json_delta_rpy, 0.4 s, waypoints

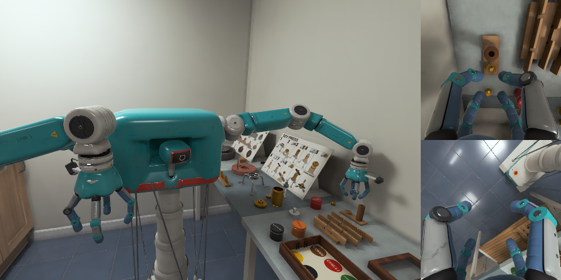R 415 -186 253, 0 0 -100, 0 100 0, 79, tips 0 -46 123, 46 0 123, 0 46 123, -46 0 123. L 274 773 101, 1 0 -100, 70 -71 1, 36, tips 0 25 123, 24 0 123, 0 -25 123, -24 0 123. Base. Camera 845 -92 532, -92 31 -23, 31 95 2

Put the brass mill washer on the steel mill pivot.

{"right": {"thumb": {"thumb_x": 0.0, "thumb_y": 0.7, "thumb_z": 0.0}, "index": {"index_x": 0.7, "index_y": 0.0, "index_z": -0.2}, "middle": {"middle_x": 0.0, "middle_y": 0.7, "middle_z": -0.2}, "ring": {"ring_x": -0.7, "ring_y": 0.0, "ring_z": -0.2}}, "left": {"position": {"x": -6.3, "y": -2.2, "z": -90.7}, "grip": 0.28, "index": {"index_x": 0.3, "index_y": 0.0, "index_z": 0.1}, "middle": {"middle_x": 0.0, "middle_y": 0.1, "middle_z": 0.0}, "ring": {"ring_x": 0.1, "ring_y": 0.0, "ring_z": 0.0}}}
